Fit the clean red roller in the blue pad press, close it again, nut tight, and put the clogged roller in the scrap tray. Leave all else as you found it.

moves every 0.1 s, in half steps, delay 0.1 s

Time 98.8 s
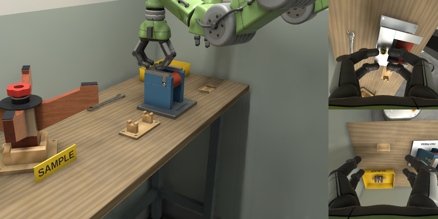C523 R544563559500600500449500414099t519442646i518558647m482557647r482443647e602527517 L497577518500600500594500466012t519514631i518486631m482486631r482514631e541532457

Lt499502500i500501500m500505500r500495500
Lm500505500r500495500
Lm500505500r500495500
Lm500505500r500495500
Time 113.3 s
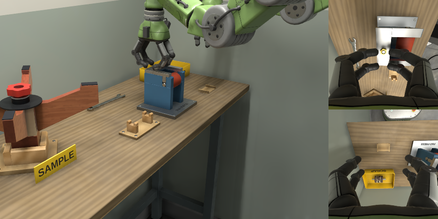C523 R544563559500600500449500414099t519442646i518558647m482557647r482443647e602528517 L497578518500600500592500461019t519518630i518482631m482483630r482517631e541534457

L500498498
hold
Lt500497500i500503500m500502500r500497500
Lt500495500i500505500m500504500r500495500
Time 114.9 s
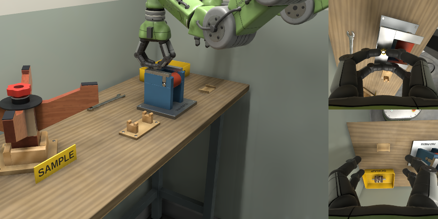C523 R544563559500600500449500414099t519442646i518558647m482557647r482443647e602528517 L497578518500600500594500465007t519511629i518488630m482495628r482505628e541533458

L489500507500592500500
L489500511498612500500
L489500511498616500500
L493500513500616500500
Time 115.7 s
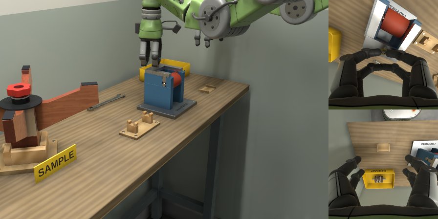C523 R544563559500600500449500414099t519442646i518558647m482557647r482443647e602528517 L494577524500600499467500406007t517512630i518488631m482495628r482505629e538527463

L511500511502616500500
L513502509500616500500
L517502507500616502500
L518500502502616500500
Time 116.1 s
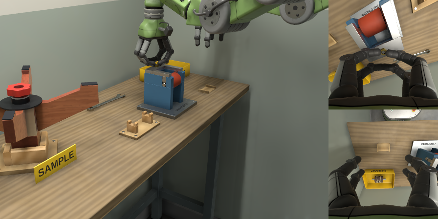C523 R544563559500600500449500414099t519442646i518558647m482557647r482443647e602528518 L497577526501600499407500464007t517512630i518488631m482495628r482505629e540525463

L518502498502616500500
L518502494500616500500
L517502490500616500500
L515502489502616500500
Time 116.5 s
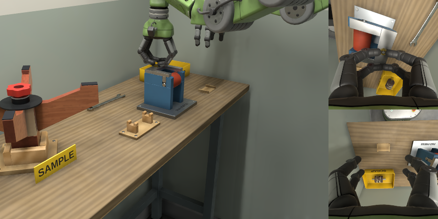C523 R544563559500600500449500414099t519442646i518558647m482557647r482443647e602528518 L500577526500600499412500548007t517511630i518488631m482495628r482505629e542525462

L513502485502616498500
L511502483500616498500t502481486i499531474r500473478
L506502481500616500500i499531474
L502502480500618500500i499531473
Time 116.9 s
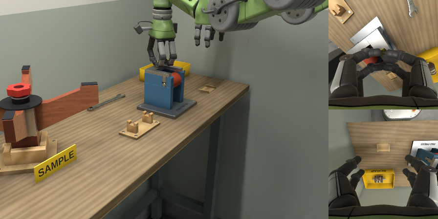C523 R544563559500600500449500414099t519442646i518558647m482557647r482443647e602528518 L502577523500600500481500598007t519511630i518488631m482494628r482505629e544524458

L496502480500616500500t499481487i499531474m500527478r500474477
L492502481500616498500i499531474
L490502483500608498500i499531474
L493502489500568500500t499481486i499531472
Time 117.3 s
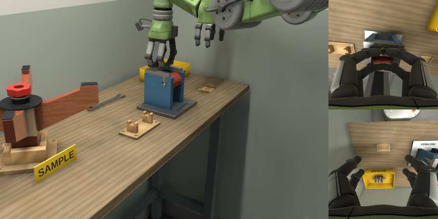C523 R544563559500600500449500414099t519442646i518558647m482557647r482443647e602528518 L502577520500600500563500578007t519511630i518488631m482494629r482505629e544521456

L497502494500524500500
hold
hold
Lt499485490i499526481m500521484r500479484
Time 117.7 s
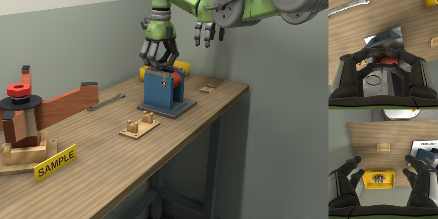C523 R544563559500600500449500414099t519442646i518558647m482557647r482443647e602528518 L501577519500600500577500563007t519511630i518488631m482494629r482505629e544521456

L502502496500496500500t500495497i500510494m500508495r500492495
Lt500501500i500500501m500501500r500499500e500484502
L502504496500494500500t500502500i500499500m500499500r500501500
L502502498500488500500t500502500i500497500m500498500r500501500
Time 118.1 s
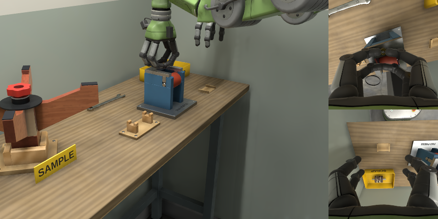C523 R544563559500600500449500414099t519442646i518558647m482557647r482443647e602528518 L501577519500600500576500564008t519512630i518488631m482494630r482506630e545520455

L504502500498476498500t500503500i500497500m500498499r500502499
L506502505498442498500t500506501i500494500m500494500r500507500
L509500511500406500500t500507501i500496499m500492500r500510500e499502508
L507498513500388502500t499505501m500492501
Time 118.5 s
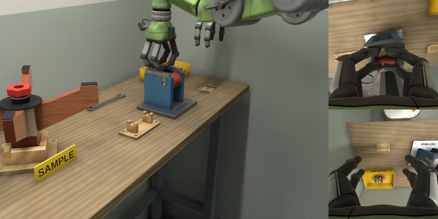C523 R544563559500600500449500414099t519442646i518558647m482557647r482443647e602528517 L502578520501600499552500585017t519517630i518484631m482489629r482510630e545521457

L505496516500386502500t499500500r500505501
L501498516500386500500t500498500
L497498514500386500500
L493498513500386500500r500501500
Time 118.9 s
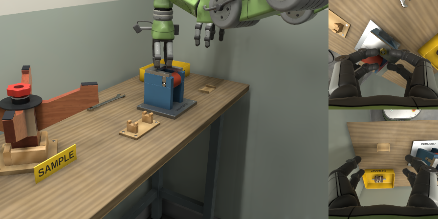C523 R544563559500600500449500414099t519442646i518558647m482557647r482443647e602528517 L502578524501600500470501595020t519518631i518482630m482483630r482516631e543522460

L491500511500386500500t500499500
L489500509500386500500
L486498505500386502500i500501500
L484498501500386502500
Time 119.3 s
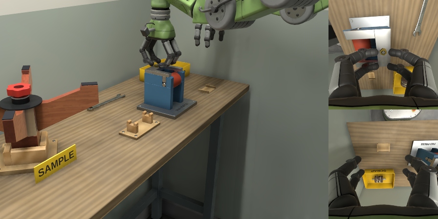C523 R544563559500600500449500414099t519442646i518558647m482557647r482443647e602528517 L500578527501600500408501539019t519517631i518482630m482483630r482517631e541524462

L484498497500386500500
L484498495500386500500
L485498491500386500500
L487498487500386500500
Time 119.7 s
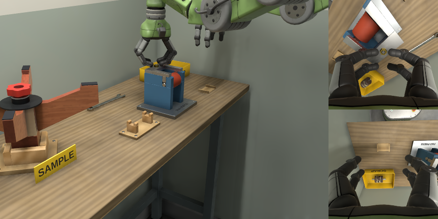C523 R544563559500600500449500414099t519442646i518558647m482557647r482443647e602528517 L496578527500600500410500456018t519517631i518483630m482483630r482517631e539525463

L489498485500388500500
L493498485500386500500
L496500482500386500500
L500500480498386500500
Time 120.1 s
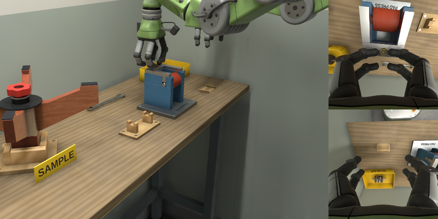C523 R544563559500600500449500414099t519442646i518558647m482557647r482443647e602528517 L494578524500600500474500403018t519517631i518483630m482483630r482517631e539528462

L502498480498386500500
L506498481500386502500
L511500483500386502500
L513498485500386500500
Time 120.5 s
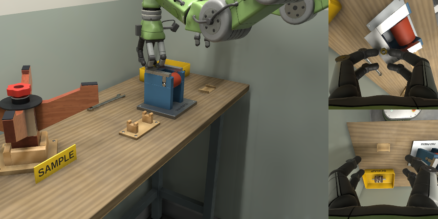C523 R544563559500600500449500414099t519442646i518558647m482557647r482443647e602528517 L494578520500600500557500418018t519517631i518483630m482483630r482517631e540531459

L513498489500394500500
L509500493500434500500
hold
L502498498500496500500
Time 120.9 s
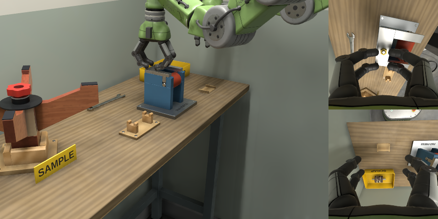C523 R544563559500600500449500414099t519442646i518558647m482557647r482443647e602528517 L497578518500600500594500465018t519517631i518483630m482483630r482517631e541533458

L500498498
hold
Lt500497500i500502500m500502500r500497500
Lt500495500i500505500m500504500r500495500
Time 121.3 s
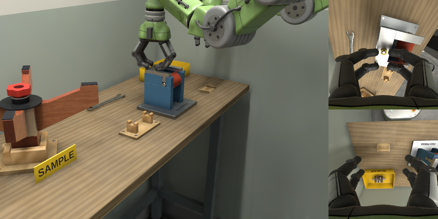C523 R544563559500600500449500414099t519442646i518558647m482557647r482443647e602528517 L496578518500600500594500466017t519517631i518483630m482483630r482517631e541533458

hold
Lt500496500i500505500m500504500r500495500
Lt500502499i500505500m500504500r500495500
Li500499500m500504500r500495500
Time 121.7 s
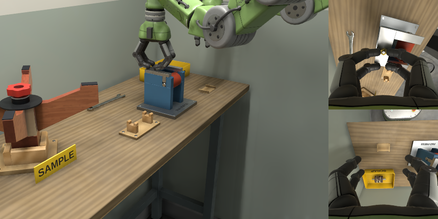C523 R544563559500600500449500414099t519442646i518558647m482557647r482443647e602528517 L497578518500600500594500466009t519513631i518488631m482488630r482511631e541533458

Lt500502500i500499500m500504501r500495500
Lm500504500r500495500
Lm500505500r500496500
Lt500495498i500506497m500505497r500495497
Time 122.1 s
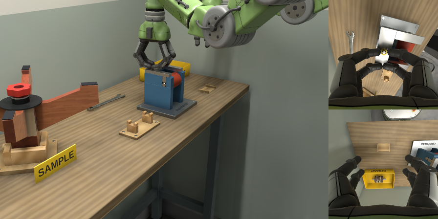C523 R544563559500600500449500414099t519442646i518558647m482557647r482443647e602528517 L496578518500600500594500466012t519515631i518487631m482492631r482506631e541533458

Lt500486493i500518489m500516489r500484488
Lt500480486i500527479m500525478r500475477
L500498498500508500500t500480485i500529476m500528475r500473475
L494498501500548500500i500530476m500528476r500472475
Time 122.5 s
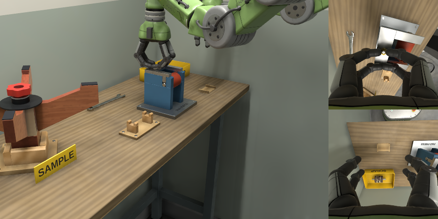C523 R544563559500600500449500414099t519442646i518558647m482557647r482443647e602528517 L496578518500600500593500463007t520512630i518488630m482494629r482504629e541533458

L490498505500590500500
L489498509500610500500t498480486
L491498511500614500500r500473476
L495498512500614500500
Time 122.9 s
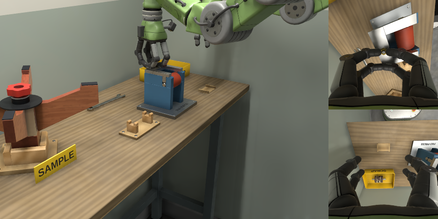C523 R544563560500600500449500414099t519442646i518558647m482557647r482443647e602528517 L494578521500600500543500410007t518512630i518488631m482494629r482504629e539530460

L497500514500614500500
L501500514502614500500
L503500514502614500500
L507500511500614500500
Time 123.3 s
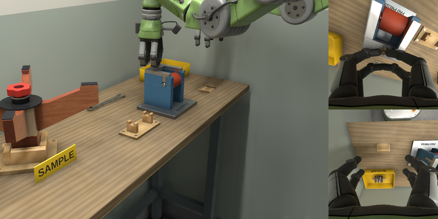C523 R544563559500600500449500414099t519442646i518558647m482557647r482443647e602528517 L494578524500600500460500409007t517511630i518488631m482494629r482504629e539527462

L511500511500614500500
L513500509500614500500i500531473m500527477
L514500505502614500500
L516500503502614500500
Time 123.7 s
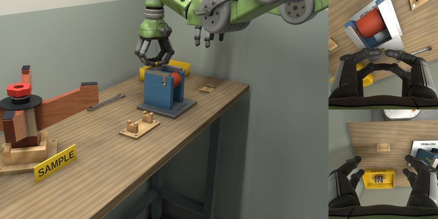C523 R544563559500600500449500414099t519442646i518558647m482557647r482443647e602528517 L497578527500600500404500470007t517511631i518488631m482494629r482504629e540525463

L518500498500614500500
L518500494500614500500
L517500490500614500500
L515500489502614498500
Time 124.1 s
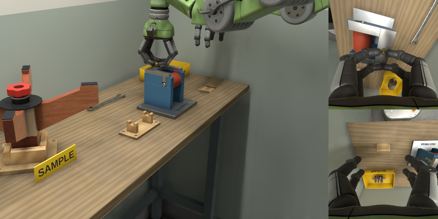C523 R544563559500600500449500414099t519442646i518558647m482557647r482443647e602528517 L500578526500600499415500553007t517512631i518488631m482494629r482504629e542525462

L513500485502614498500
L511500483500614500500
L506500481500614500500
L502500480500614500500
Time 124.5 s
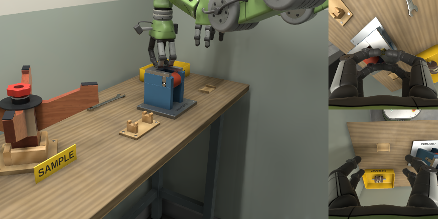C523 R544563559500600500449500414099t519442646i518558647m482557647r482443647e602528517 L502578523500600500485500599007t517512631i518488631m482494629r482504629e544524459

L500500480500612500500
L496500482500604498500i499531473
L495500484500594498500i499531473
L493500487500584500500i499531473
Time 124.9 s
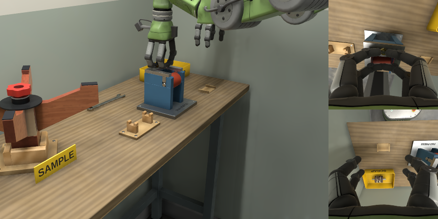C523 R544563559500600500449500414099t519442646i518558647m482557647r482443647e602528518 L502578520500600500559500581007t517512631i518488631m482494629r482504629e545522456

L493500489500574500500i499531473
L493500491500562500500i498531473
L493500493500554500500t502480484i498531473
L495500492500546500500i498531473
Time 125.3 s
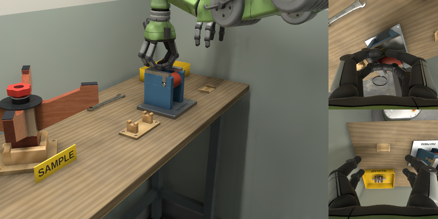C523 R544563559500600500449500414099t519442646i518558647m482557647r482443647e602528518 L500578518500600500590500544007t518512631i518488631m482494629r482504629e544520455

L495500494500538500500i498531473
L498500496500522500500t498480485i498531473
L500500498500508500500t497480486i498531474
Li498531473
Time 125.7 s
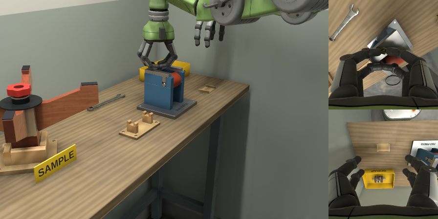C523 R544563559500600500449500414099t519442646i518558647m482557647r482443647e602528517 L499578518500600500596500527008t519513631i518489631m482494629r482504629e544519455

Lt500479484i499530474
Lt500483488i499525481m500522484r500478483
Lt500494496i499510495m500509495r500491495
L504500496500498500500t499501500i500500501m500501500r500499500
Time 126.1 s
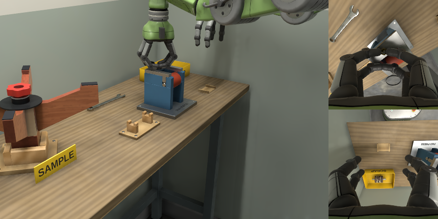C523 R544563560500600500449500414099t519442646i518558647m482557647r482443647e602528517 L499578518500600500596500527008t519512632i518489631m482494629r482504629e544519455

Lt500502500i500499500m500499500r500501500e498484502
Lt500503500i500498500m500498499r500501499
Lt500503500i500497500m500498499r500502499
L502500498t500506500i500494500m500494500r500507500
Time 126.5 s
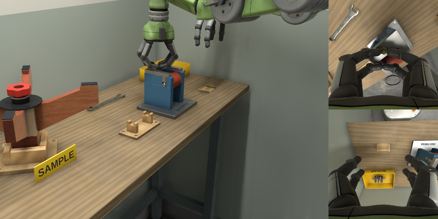C523 R544563559500600500449500414099t519442646i518558647m482557647r482443647e602528517 L499578518500600500596500528012t518515631i518487631m482492629r482506630e544518455

Lt500510501i500489500m500487501r500515501
Lt500507500i500492499m500488501r500514501
Lm500491501
hold
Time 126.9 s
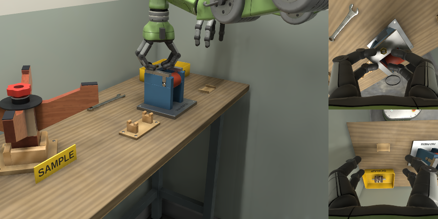C523 R544563559500600500449500414099t519442646i518558647m482557647r482443647e602528517 L499578518500600500596500528029t518523632i518478630m482480630r482520630e544518455

Lt500499499
hold
L500498498t500500499i500499500m500498500r500502500
L500490498t500507500i500493500m500492500r500508500
L502478498t500511503i500488504m500487504r500513504
L502460496t500513509i500484512m500484512r500517512
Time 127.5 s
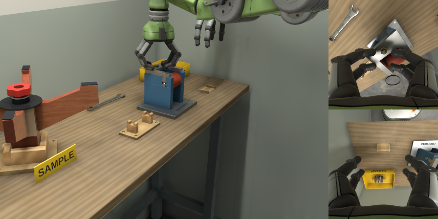C523 R544563559500600500449500414099t519442646i518558647m482557647r482443647e602528517 L499576518500600500596500528036t518527631i518474631m482474631r482526631e544518455

Re498502500 L499448494t500517515i500483515m500483515r500517515e498470500
L499446486t500515512i500486511m500486511r500514511
L498452476i500492505
L495462464
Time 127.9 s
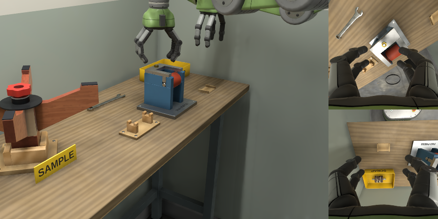C523 R544563559500600500449500414099t519442646i518558647m482557647r482443647e602528518 L499566516500600500596500528076t518546646i518454646m482453646r482547646e544512453

L492468453
L491474439
L488478429
L488482429
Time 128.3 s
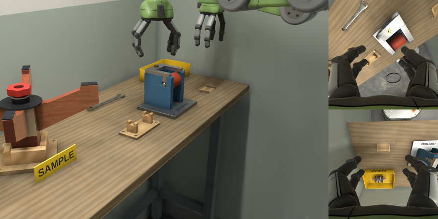C523 R544563559500600500449500414099t519442646i518558647m482557647r482443647e602528518 L497560505500600501596500528080t518548646i518452646m482452647r482548647e547511446

L490484435
L494488452
L497492470
hold
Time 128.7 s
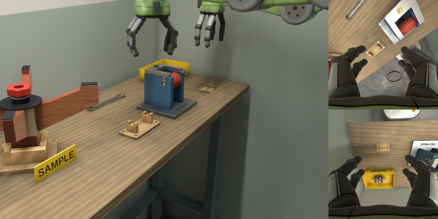C523 R544563559500600500449500414099t519442646i518558647m482557647r482443647e602528518 L495557493500600501596500528080t518548646i518452646m482452647r482548647e549510440

L500498496
hold
hold
hold
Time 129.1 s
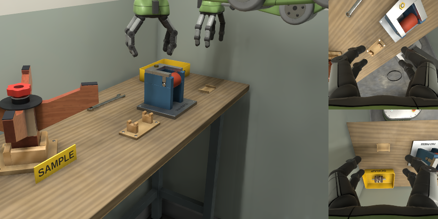C523 R544563559500600500449500414099t519442646i518558647m482557647r482443647e602528518 L494556492500600500596500528080t518548646i518452646m482452647r482548647e549509440

hold
hold
hold
hold
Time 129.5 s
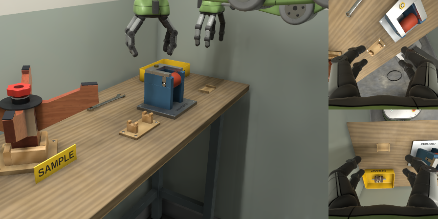C523 R544563559500600500449500414099t519442646i518558647m482557647r482443647e602528518 L495556492500600500596500528080t518548646i518452646m482452647r482548647e549509440

hold
hold
hold
hold
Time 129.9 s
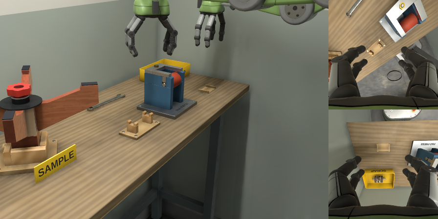C523 R544563559500600500449500414099t519442646i518558647m482557647r482443647e602528518 L495556492500600500596500528080t518548646i518452646m482452647r482548647e549509440

done
